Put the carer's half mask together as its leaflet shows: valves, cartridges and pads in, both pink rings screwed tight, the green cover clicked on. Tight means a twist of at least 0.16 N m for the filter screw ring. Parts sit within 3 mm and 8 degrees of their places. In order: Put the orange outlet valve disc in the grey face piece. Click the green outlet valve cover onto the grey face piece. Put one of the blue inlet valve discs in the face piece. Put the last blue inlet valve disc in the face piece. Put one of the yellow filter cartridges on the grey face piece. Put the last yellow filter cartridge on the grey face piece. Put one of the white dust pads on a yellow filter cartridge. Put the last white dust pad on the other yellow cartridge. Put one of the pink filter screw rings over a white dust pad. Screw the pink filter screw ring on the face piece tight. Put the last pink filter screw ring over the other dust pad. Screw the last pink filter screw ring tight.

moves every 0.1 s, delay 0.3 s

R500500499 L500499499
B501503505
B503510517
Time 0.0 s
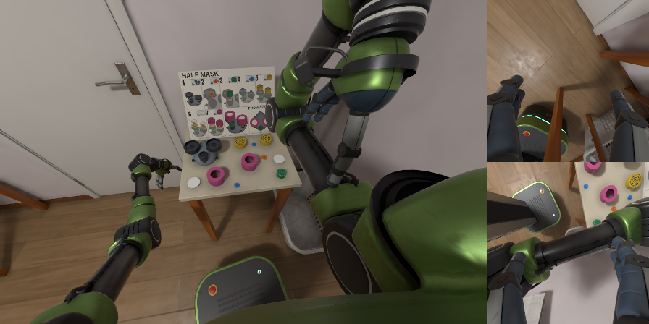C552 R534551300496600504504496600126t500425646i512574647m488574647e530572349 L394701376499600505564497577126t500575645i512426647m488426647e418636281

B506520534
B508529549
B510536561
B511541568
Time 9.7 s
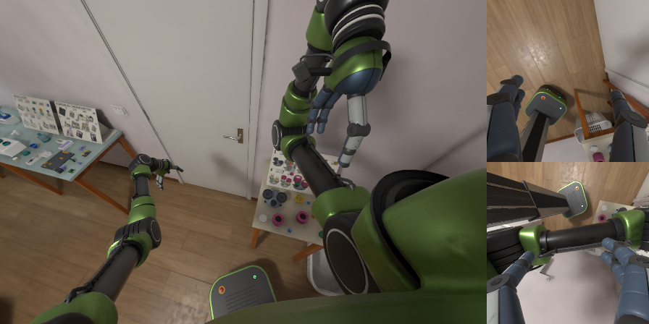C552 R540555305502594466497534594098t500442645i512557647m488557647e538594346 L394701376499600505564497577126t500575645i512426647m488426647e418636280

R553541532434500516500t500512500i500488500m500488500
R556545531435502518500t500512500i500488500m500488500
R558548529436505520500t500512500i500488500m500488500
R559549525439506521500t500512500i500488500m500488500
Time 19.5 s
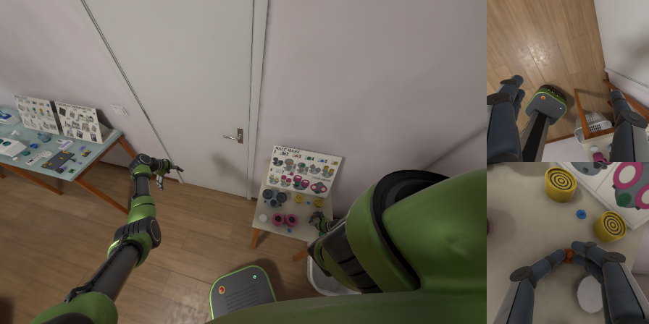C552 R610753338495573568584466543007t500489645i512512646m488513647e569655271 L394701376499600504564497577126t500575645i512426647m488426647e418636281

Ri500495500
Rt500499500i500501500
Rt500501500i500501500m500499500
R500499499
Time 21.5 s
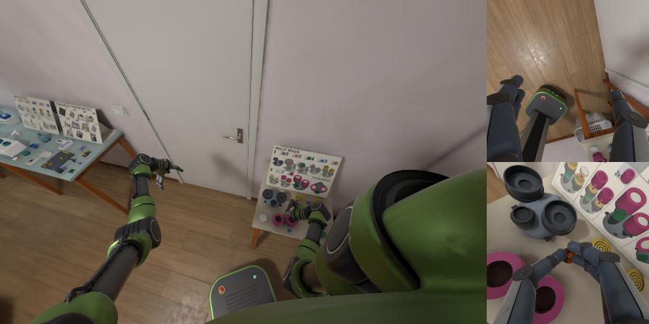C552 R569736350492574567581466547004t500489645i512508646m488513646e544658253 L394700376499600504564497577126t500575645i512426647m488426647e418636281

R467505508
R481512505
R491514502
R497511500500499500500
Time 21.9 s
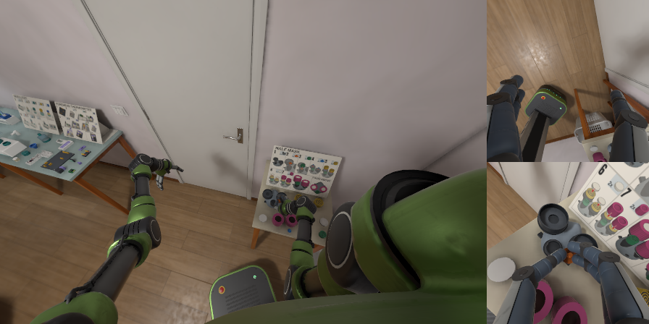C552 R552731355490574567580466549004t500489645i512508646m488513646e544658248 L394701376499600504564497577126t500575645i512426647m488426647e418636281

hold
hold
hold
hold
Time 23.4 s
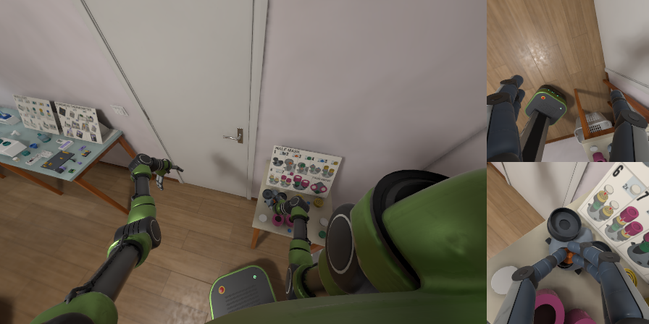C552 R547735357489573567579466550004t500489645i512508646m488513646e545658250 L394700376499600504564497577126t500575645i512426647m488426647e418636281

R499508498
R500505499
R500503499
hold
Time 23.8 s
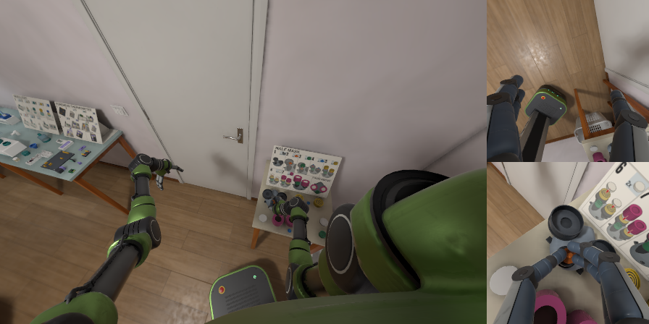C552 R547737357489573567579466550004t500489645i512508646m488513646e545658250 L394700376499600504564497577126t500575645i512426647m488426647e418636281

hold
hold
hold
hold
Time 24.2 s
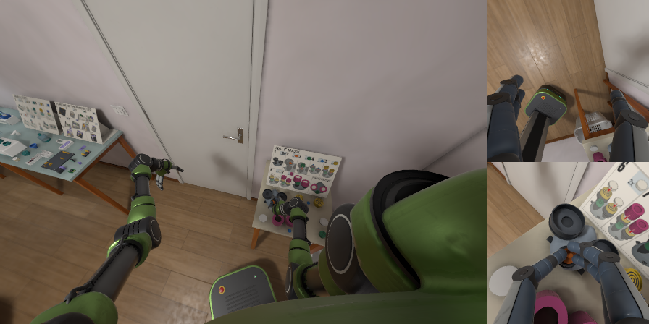C552 R546738357489573567579466550003t500490645i512508646m488513646e546658251 L394701376499600505564497577126t500575645i512426647m488426647e418636281

hold
R501502499t500497501i500502500
Rt500496501i500505500m500501500
R501500499t500495501i500505500
R500494499t500494501
R500487498
R498479497t500495501i500501500
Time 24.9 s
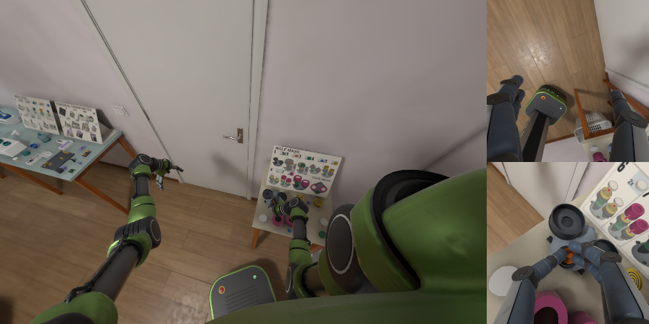C552 R547738357489573567579466550005t500490644i512511646m488513646e546658251 L394701376499600505564497577126t500575645i512426647m488426647e418636281

R498475496t500499500
R497477495
R497482495t500501500
hold
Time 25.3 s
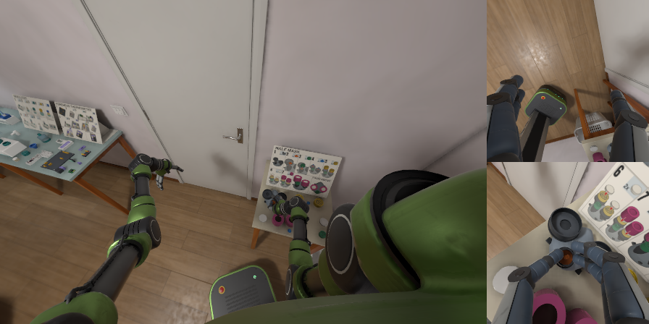C552 R546734356489573567579466550013t500484645i512513646m488514647e545658249 L394700376499600504564497577126t500575645i512426647m488426647e418636281

hold
hold
hold
hold
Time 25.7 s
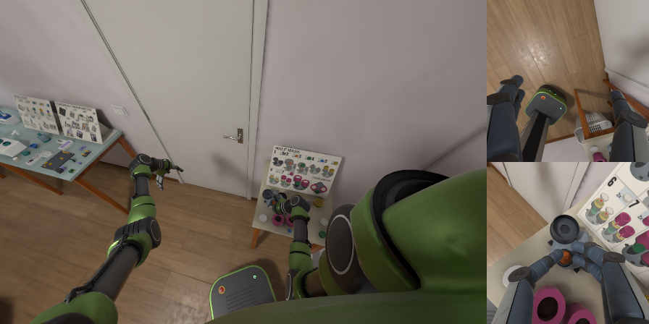C552 R545729355489573567579466550012t500485645i512513646m488514647e545658247 L394700376499600504564497577126t500575645i512426647m488426647e418636281

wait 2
R512500495500505502500t500492500i500509500m500508500
R525501490499511504500t500483500i500517500m500517500
R544504483499519506500t500483500i500517500m500517500
R559508478498525507500t500489500
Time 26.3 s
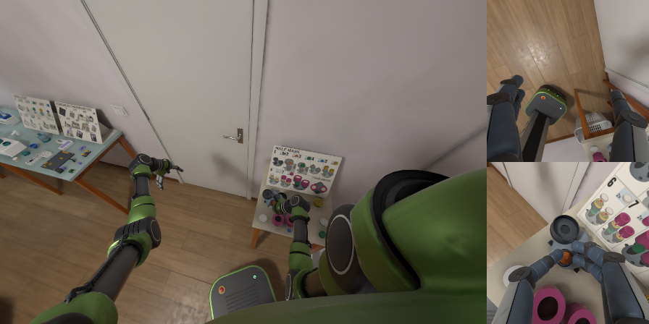C552 R545729355489573567579466550012t500485645i512514646m488514647e544658246 L394700376499600504564497577126t500575645i512426647m488426647e418636281

R569512473498530507500m500505500
R573514470498532506500
R573514467499533505500
R572512464499533504500
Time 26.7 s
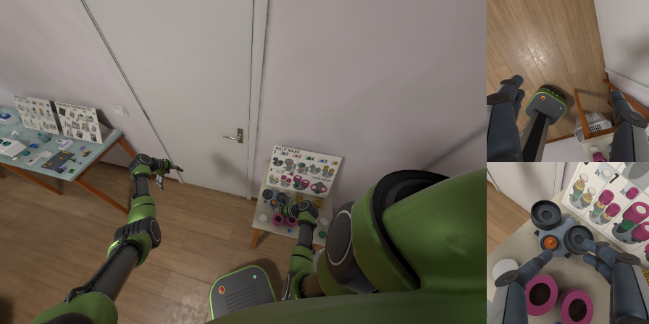C552 R559730350497574567590472534046t500468646i512531647m488531647e542657244 L394700376499600504564497577126t500575645i512426647m488426647e418636281

R571510460500534504500
R569508456500534503500
R565507450501535503500
R561506446502535502500
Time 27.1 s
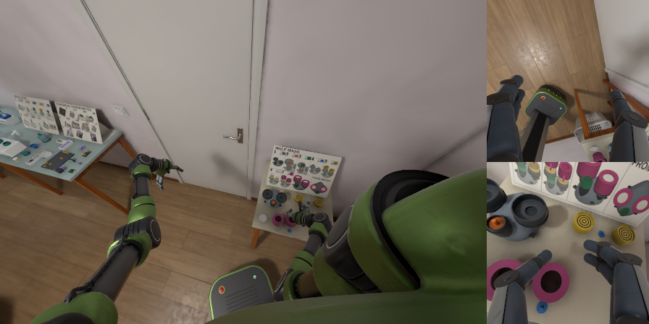C552 R584735339518575563598479498048t500467646i512532647m488532647e536657246 L394701376499600504564497577126t500575645i512426647m488426647e418636281

R556507443503536502500
R550509444504534502500
R537512456503526502500
R523513471502517501500
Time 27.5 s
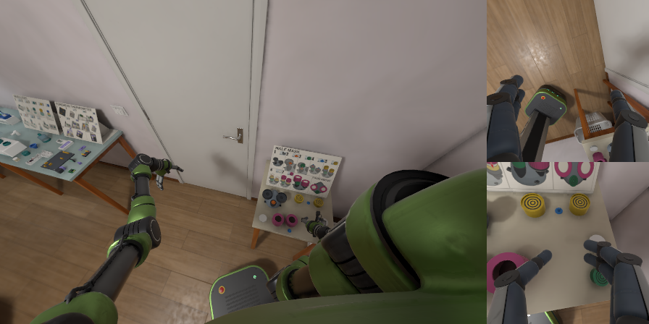C552 R602737325534575556593483467048t500467646i512532647m488532647e532657248 L394700376499600504564497577126t500575645i512426647m488426647e418636281

R512510486
R505506494
hold
hold
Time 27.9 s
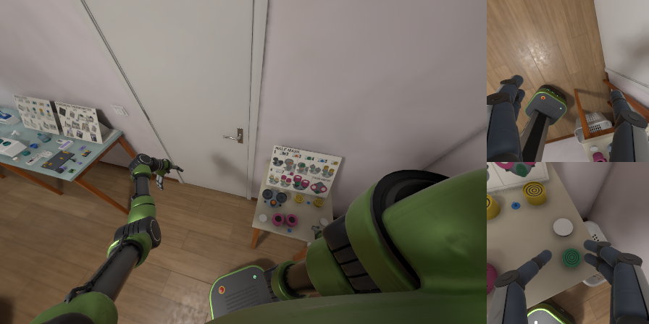C552 R613740312547574548581486443048t500467646i512532647m488532647e529656251 L394701376499600504564497577126t500575645i512426647m488426647e418636281

hold
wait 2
R503509501
R506518502
R506524502
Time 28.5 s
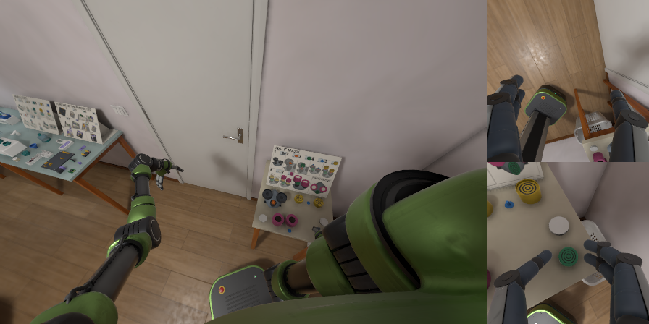C552 R614741311548574547580486441048t500467646i512532647m488532647e529657252 L394700376499600504564497577126t500575645i512426647m488426647e418636281

R505524501
R503521500
R501517499
R500511499
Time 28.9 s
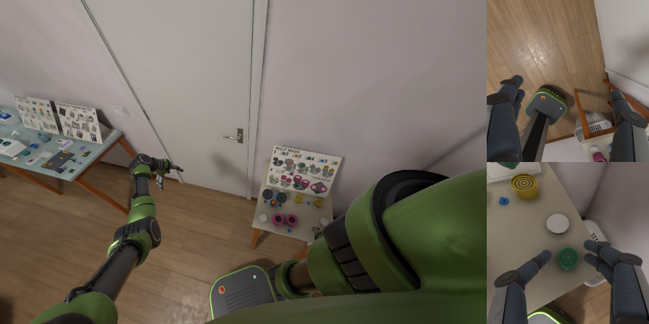C552 R616748312548574547580486441048t500467646i512532647m488532647e534657253 L394700376499600504564497577126t500575645i512426647m488426647e418636281

R500506499
hold
hold
hold
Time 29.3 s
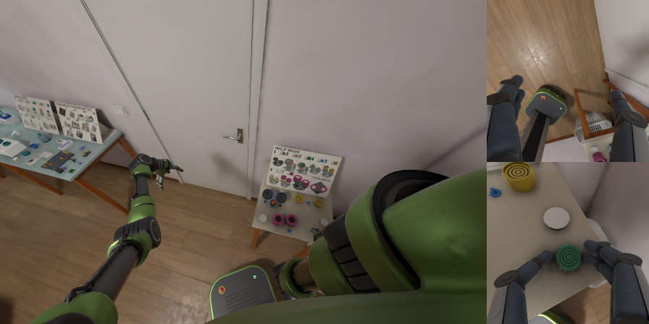C552 R616752312548574547580486441048t500467646i512532647m488532647e537658254 L394700376499600504564497577126t500575645i512426647m488426647e418636281

hold
Rt500509500i500492500m500492500
Rt500503500i500498500m500498500
Rt500511497i500491498m500491498
Rt500505500i500495500m500495500
hold
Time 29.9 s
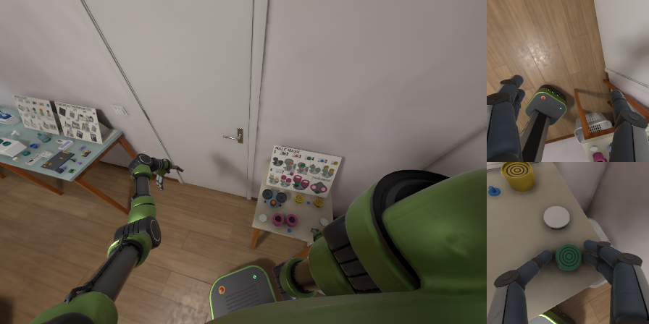C552 R616752312548574547580486441045t500469646i512531647m488530647e537658254 L394700376499600504564497577126t500575645i512426647m488426647e418636281

Rt500497501i500497501m500501500
Rt500504499i500498500m500496499
Rt500515495i500491497m500488497
Rt500525490i500484494m500481494
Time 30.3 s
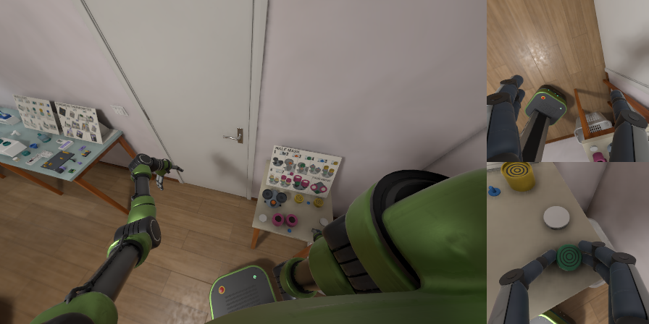C552 R616752312548574547580486441034t500475646i512524646m488527647e537658254 L394700376499600504564497577126t500575645i512426647m488426647e418636281

Rt500525489i500483494m500478493
R497495503500499500500t500523490m500474491
R492487510499497500500m500473491
R482480523499493500500t500519493i500490496m500474492
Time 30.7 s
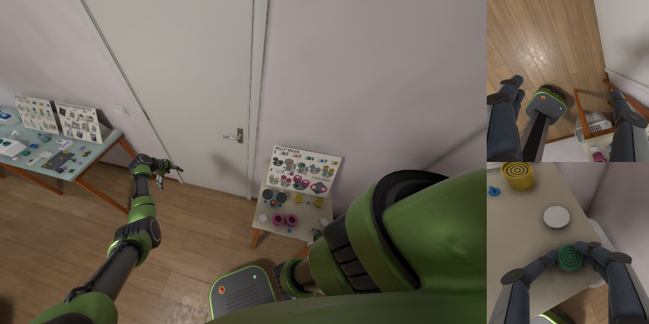C552 R616752312548574547580486441027t500478644i512517645m488528647e537658254 L394701376499600504564497577126t500575645i512426647m488426647e418636281

R470478538499487499500t500517494i500501501m500472491
R459478550499483499500i500504502
R451479557499480499500m500470490
R445478559500478498500t500519492i500502501m500470489
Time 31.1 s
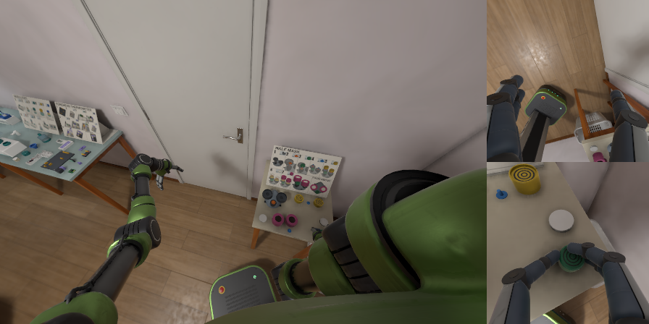C552 R614749315547575547581485443020t500481643i512507641m488529647e535658253 L394700376499600504564497577126t500575645i512426647m488426647e417636281

R442476559500476496500t500518493i500502501m500471490
R439474555500474494500
R437471551500472492500t500516494i500503502m500472491
R435471543500472492500
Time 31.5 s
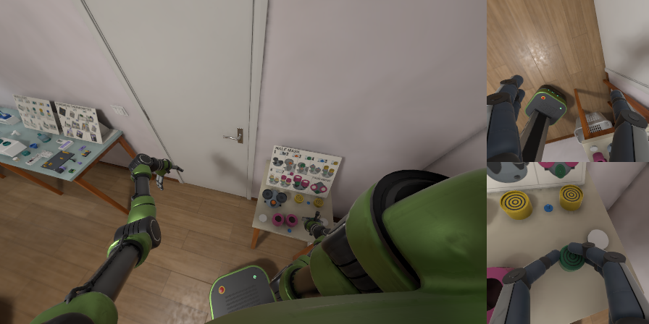C552 R600743332538575554590483460021t500481643i512509642m488530647e535657248 L394701376499600504564497577126t500575645i512426647m488426647e418636281

R434473534499473493500
R434479525499477497500t500515494m500474491
R434486518500483502500
R437495513500490507500
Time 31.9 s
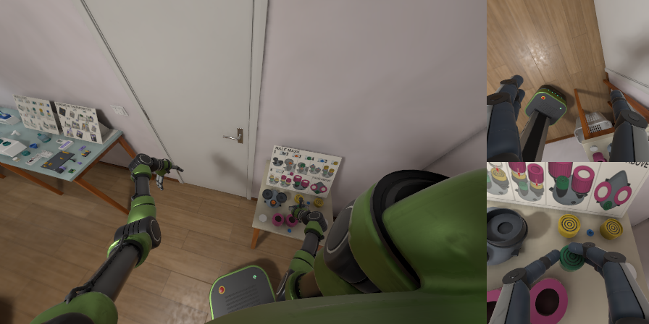C552 R581735349528573562596476486022t500481643i512510643m488530647e539657244 L394700376499600504564497577126t500575645i512426647m488426647e418636281

R441503509501496511500
R452508506501499511500t500514495i500503501m500473491
R466512503501500509500
R481511501501500506500
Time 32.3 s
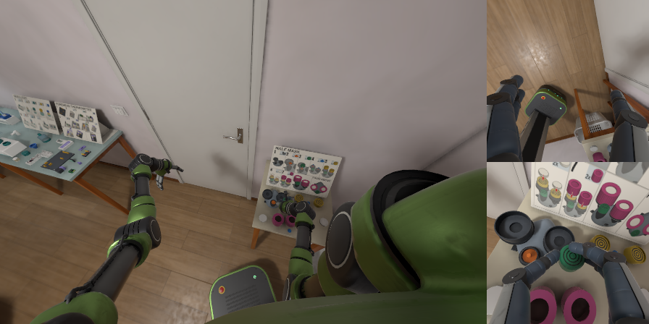C552 R561730356516573566597474506022t500481643i512510643m488530647e542657242 L394701376499600504564497577126t500575645i512426647m488426647e418636281

R491508499500500504500
hold
hold
Ri500501501m500472490
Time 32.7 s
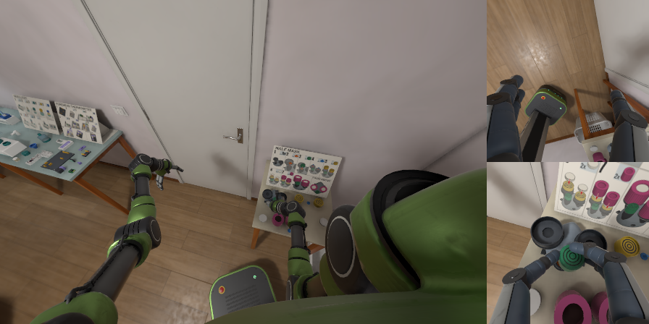C552 R548733358508574567598484506023t500481644i512511643m488529647e544657243 L394701376499600504564497577126t500575645i512426647m488426647e418636281

hold
hold
hold
R498502499506500496500
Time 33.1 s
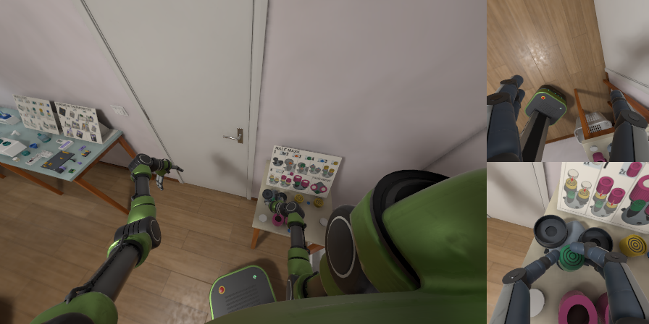C552 R547734358507574566599486506023t500481644i512511643m488529647e544657243 L394700376499600504564497577126t500575645i512426647m488426647e418636281

R495504498511500493500
R493508497513500491500
R495509497512500492500
R497511498508500494500
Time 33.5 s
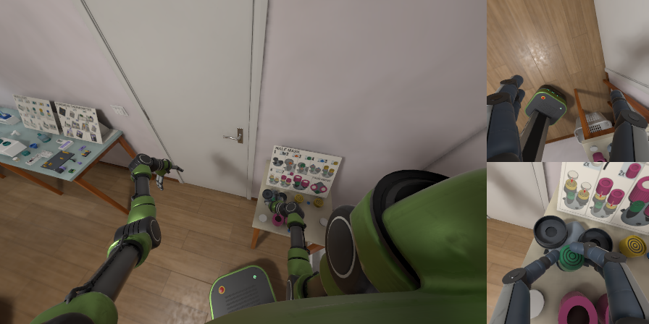C552 R546734358509571569598483505023t500480644i512511644m488529647e544657242 L394701376499600504564497577126t500575645i512426647m488426647e418636281

R499512498
R500512498
R500512497t500514495i500502501m500473490
R500511496
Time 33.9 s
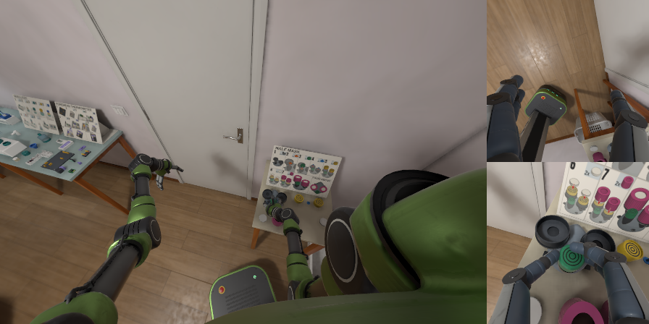C552 R545737358514563576597475503023t500480644i512511644m488529647e545657240 L394700376499600504564497577126t500575645i512426647m488426647e418636281

R500513495
R501513495
R501513495t500517493i500494498m500477494
R501511496t500519492i500493497m500476493
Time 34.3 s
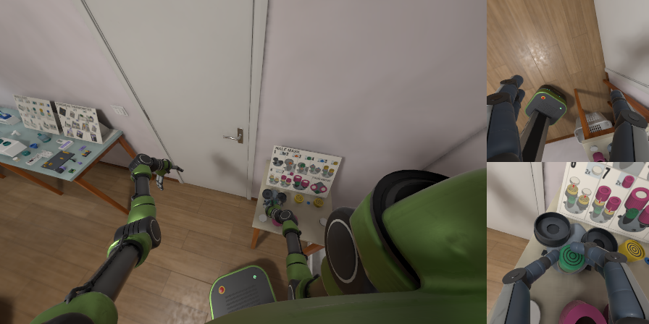C552 R545739358514561578596474503023t500481644i512512644m488530647e546657241 L394701377499600505564497577126t500575645i512426647m488426647e418636282

R501507497t500520491i500492497m500474492
R501503498t500520491i500491497
R501499499
R501497499
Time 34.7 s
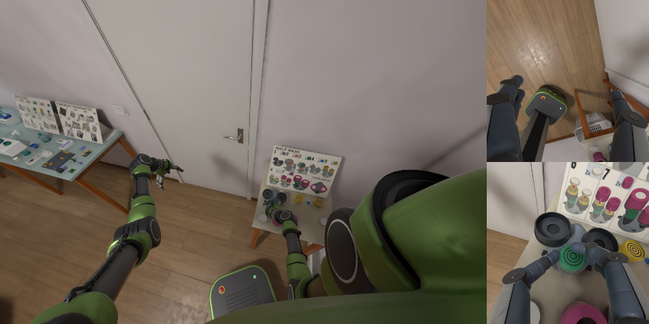C552 R546739359515561578596473502023t500481643i512513643m488530647e546657242 L395701377499600505564497577126t500575645i512426647m488426647e418635282

R501496499
hold
Rt500520491i500496498m500472491
Ri500498499
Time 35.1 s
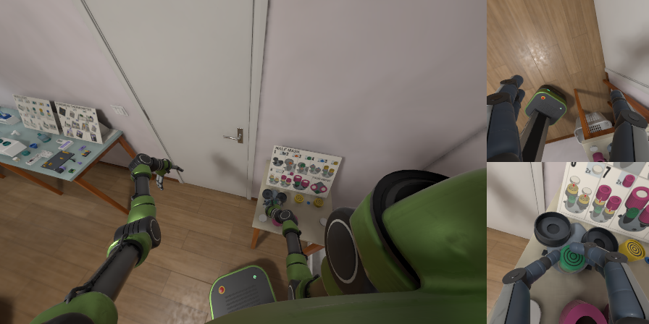C552 R545739358514562577597474503021t500482643i512510642m488530647e545657240 L394700376499600504564497577126t500575645i512426647m488426647e418635281

Ri500499500
hold
hold
Rt500519492i500500501
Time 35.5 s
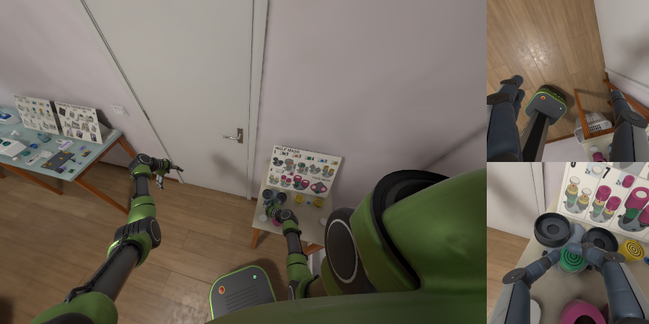C552 R545738358514563577597475503020t500482643i512508641m488531647e545657240 L394700376499600505564497577126t500575645i512426647m488426647e418636281

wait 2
R500502499t500510497m500486497
R500504499t500500499i500500499m500499500
Rt500499500i500502500m500501500
R501500499t500497500i500503500m500502500
R501493499t500497500i500505501m500503500
R500486498t500493501i500514503m500504499
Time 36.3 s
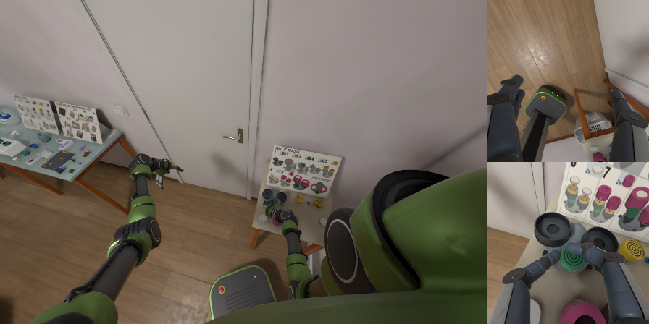C552 R545739358514563577597474503021t500481643i512508642m488532648e545657240 L394700376499600504564497577126t500575645i512426647m488426647e418636281

R499478497t500492502i500517504m500503499
R497476494t500493502i500515504m500499499
R497478494t500495501i500510502m500496499
R497483494i500505501m500494500
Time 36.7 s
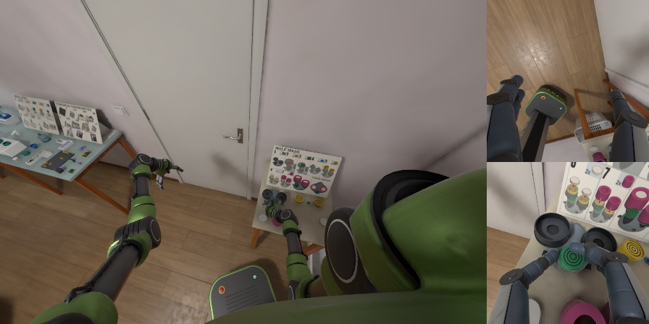C552 R545737358514563577597475503030t500477643i512513642m488535648e545657240 L394701376499600504564497577126t500575645i512426647m488426647e418636281

hold
hold
Ri500501500
hold
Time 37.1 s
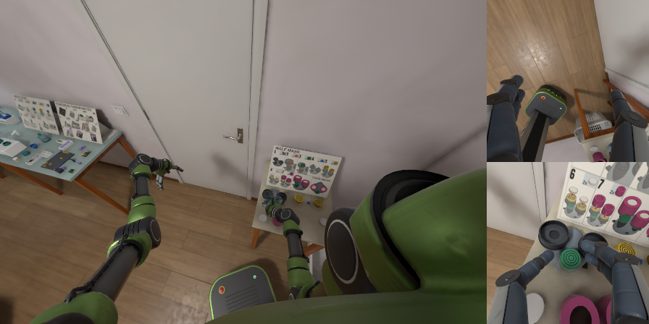C552 R544731356514563577597475503044t500470645i512528646m488533646e545656235 L394700376499600504564497577126t500575645i512426647m488426647e418636281

R501499499
hold
hold
hold
